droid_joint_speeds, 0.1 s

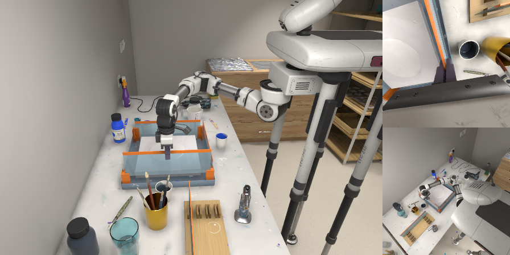R joints 44 97 -86 110 -83 91 -113, 697 91 170, 0 0 -100, 0 100 0, 3. Torso joints 659. Base. Camera 675 951 797, -8 -87 -50, -100 8 1

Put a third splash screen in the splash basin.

[0.00, -0.12, -0.19, 0.03, -0.18, -0.13, 0.01, 1.00, 0.000, 0.000, 0.000, 0.00]
